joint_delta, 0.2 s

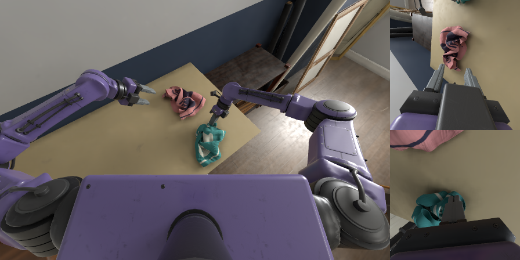R joints 75 39 80 90 -55 -78 -153, 453 -99 825, -26 31 -91, 59 -70 -41, 2. L joints 52 79 123 126 -76 -60 -82, 486 206 1008, 40 -51 -76, -49 59 -64, 50. Torso joints 787. Base. Head 0 66. Camera 110 0 1480, 41 0 -91, 0 -100 0

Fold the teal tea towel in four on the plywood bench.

R512512501524515496517498 L500501500501500500500500 B500500500
